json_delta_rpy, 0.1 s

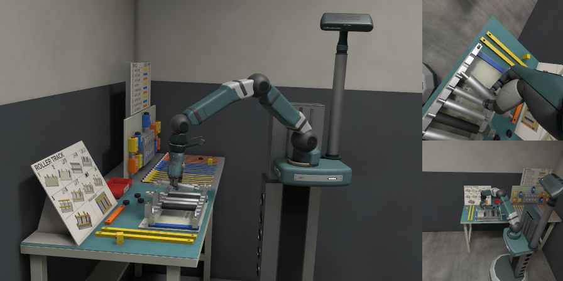R 262 -538 136, -53 10 -84, 78 -33 -53, 8, tips 15 30 124, 15 62 125, 7 44 63. Base. Camera 1882 -541 628, -98 7 -19, 7 100 4

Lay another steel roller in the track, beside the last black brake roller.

{"arm": {"position": {"x": 11.7, "y": -0.3, "z": -4.0}, "rotation": {"roll": 1.2, "pitch": 0.7, "yaw": 2.9}, "grip": 0.00}}
